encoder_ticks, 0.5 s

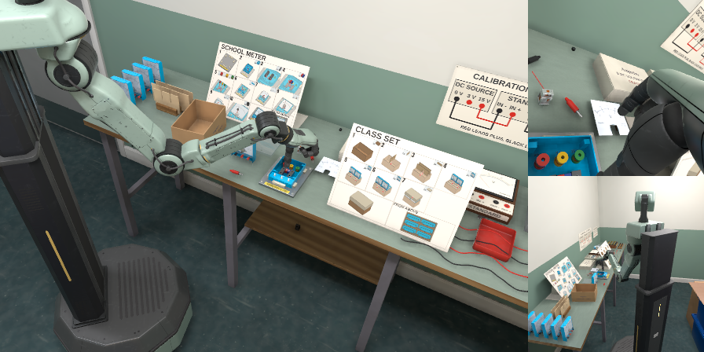R joints 10 27 90 16 -74 -19, 763 -46 899, 15 5 -99, 97 18 16, 71, tips 20 -6 149, 20 115 150, 8 52 90, -13 48 80. Torso joints 614. Base. Camera 282 -1187 1947, 21 70 -68, 96 -26 2
2167,2357,3071,2236,1209,1830,71,20,-6,149,20,115,150,8,52,90,-13,48,80,614,0,0,2048

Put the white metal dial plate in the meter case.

2099,2424,2957,2023,1282,2230,69,19,-5,149,20,115,150,8,52,90,-13,49,80,614,0,0,2048
